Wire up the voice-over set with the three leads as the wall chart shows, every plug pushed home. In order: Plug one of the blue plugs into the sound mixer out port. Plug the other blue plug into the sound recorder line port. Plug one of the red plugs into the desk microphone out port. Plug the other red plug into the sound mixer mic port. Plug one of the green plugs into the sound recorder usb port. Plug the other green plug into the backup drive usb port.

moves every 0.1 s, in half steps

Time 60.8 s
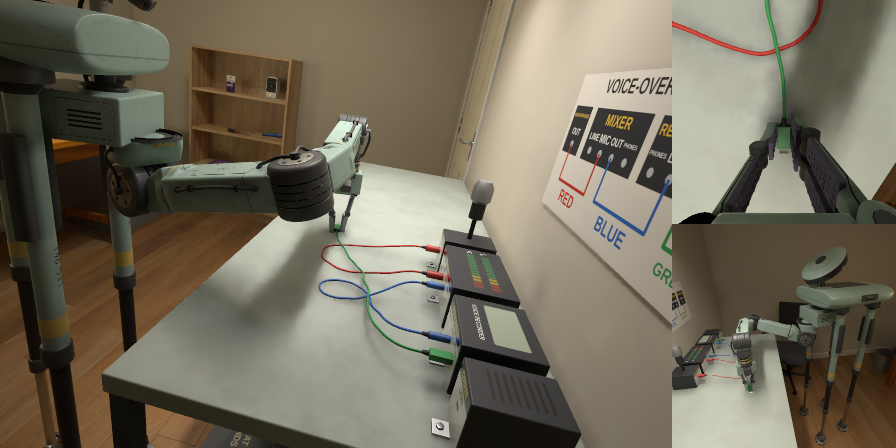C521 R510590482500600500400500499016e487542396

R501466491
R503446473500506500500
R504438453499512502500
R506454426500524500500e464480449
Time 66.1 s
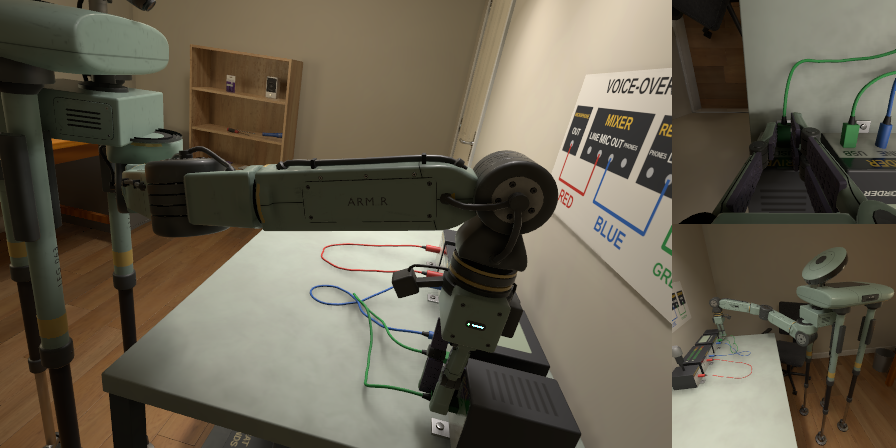C521 R537580334498600500522500598016e455541361

R496500502
hold
hold
R499498502502500501516
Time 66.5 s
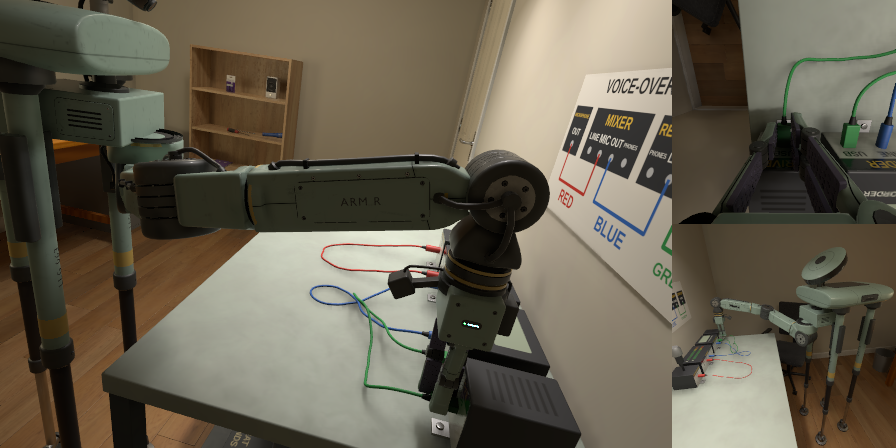C521 R537580334500600499522501598016e452541360

R499500502
R500500500
hold
hold
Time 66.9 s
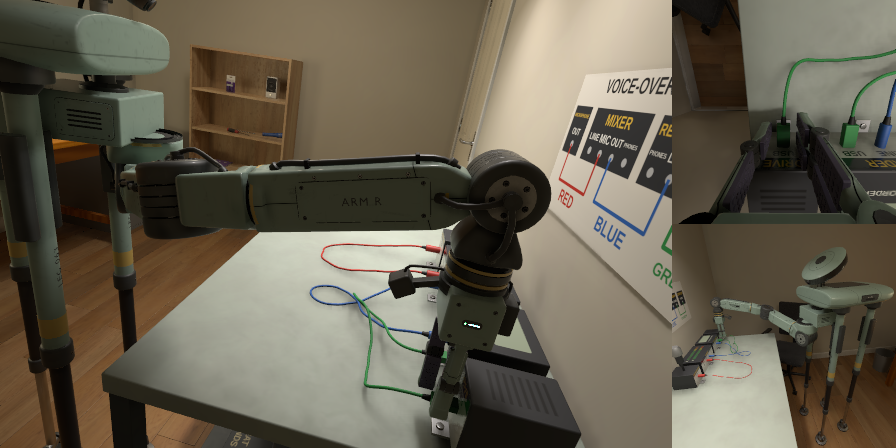C521 R537580334500600500522500598032e453541360

hold
R500500500
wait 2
R492488502
R481474504e480480494
R464454508e461470490
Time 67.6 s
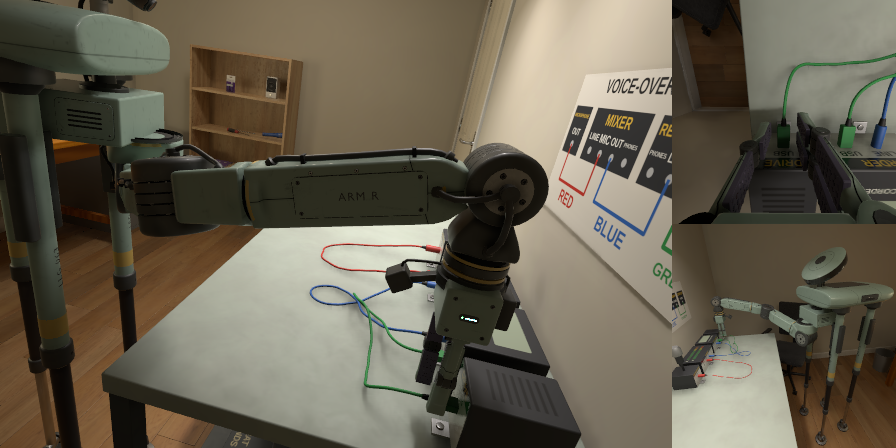C521 R535578334500600500522500598032e451539360

R449440510500500500538e452466486
R435434513e437466484
R427436515e430466484
R427440515e429468489
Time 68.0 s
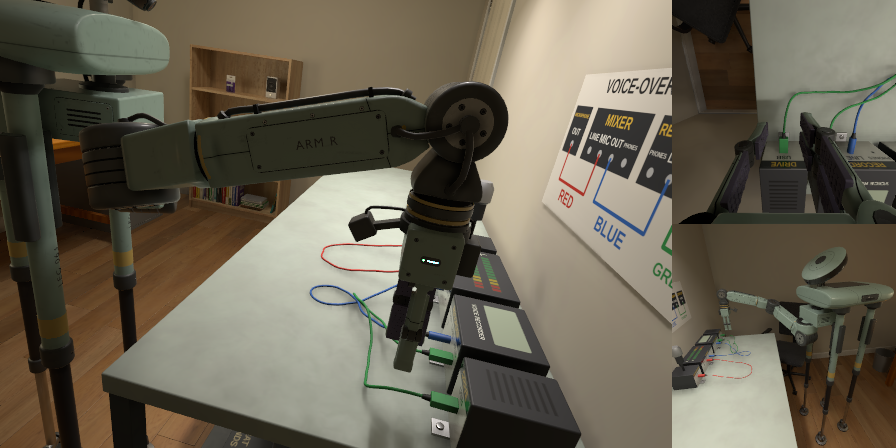C521 R524566337500600499522500598040e438532356

R429446515
R448460512
R465472506
R483486504
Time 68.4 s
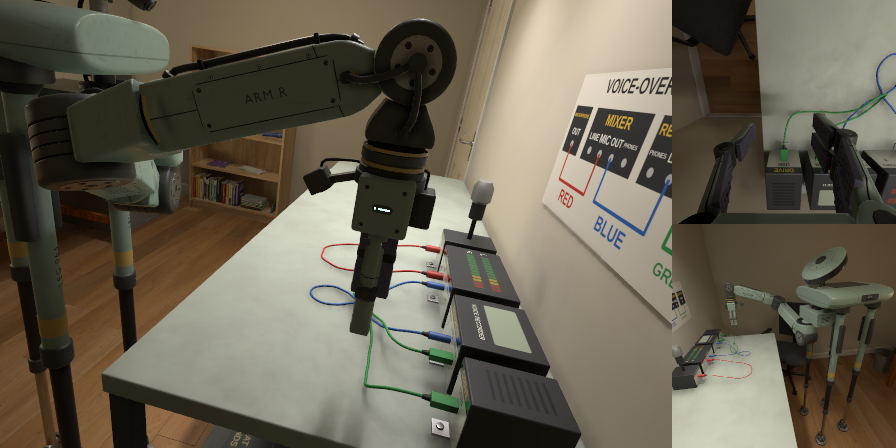C521 R510556339500600500522500598070e427527355

hold
hold
hold
hold
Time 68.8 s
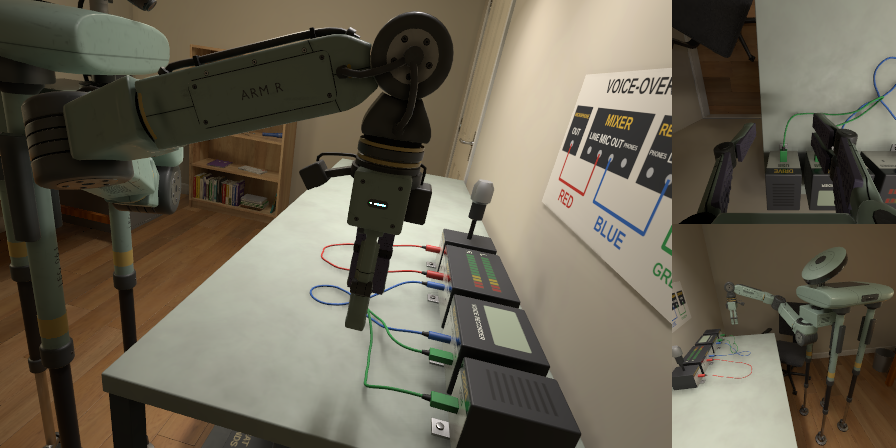C521 R510555340500600500522500598070e427527355

hold
hold
hold
hold
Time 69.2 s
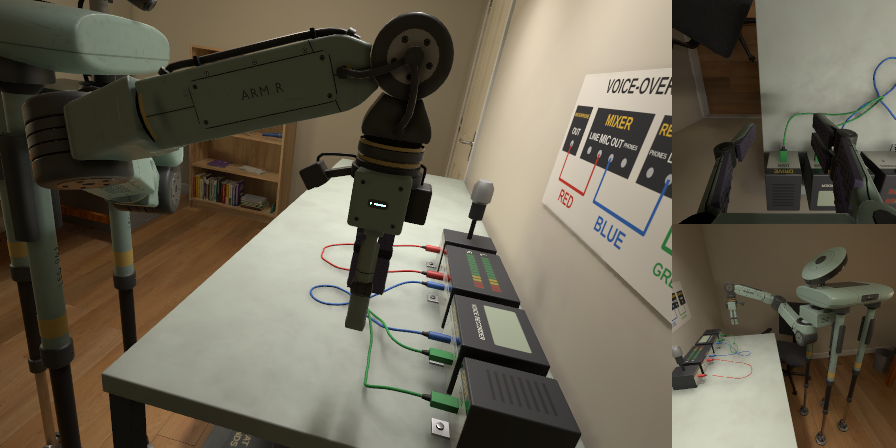C521 R510555340500600500522500598070e427527355

hold
hold
hold
hold
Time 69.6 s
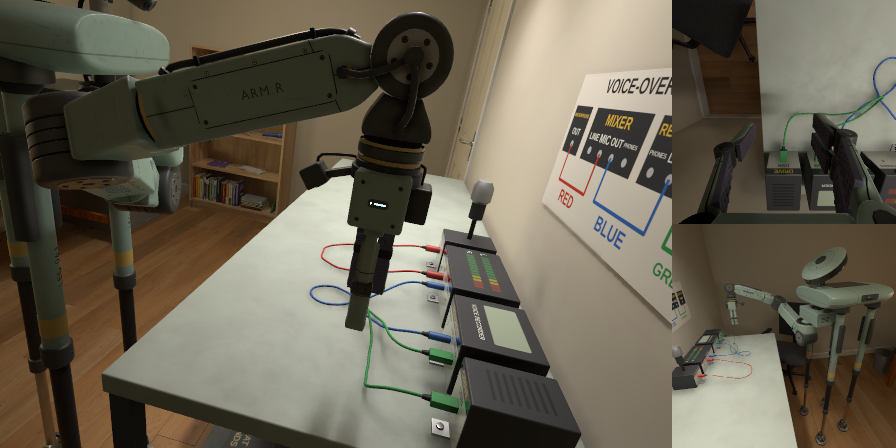C521 R510555340500600500522500598070e427527355

done
